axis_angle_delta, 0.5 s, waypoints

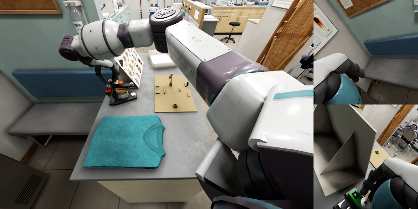R 830 -324 141, 0 -1 -100, -25 -97 0, 33, tips 21 32 153, 34 85 154, 9 85 154. L 721 175 466, 0 0 -100, -100 0 0, 119, tips 22 14 152, 30 -130 154, 6 -130 154. Base. Head -47 45. Camera 168 -59 572, 48 -51 -71, -73 -68 0

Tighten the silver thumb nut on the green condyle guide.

right position: -0.1 0.0 0.4; rotation: 0.03 0.04 1.00 8.8; gripper: 3.3; thumb: 0.0 0.0 0.0; index: 0.0 0.0 0.0; middle: 0.0 0.1 0.0
left position: 0.0 0.0 0.0
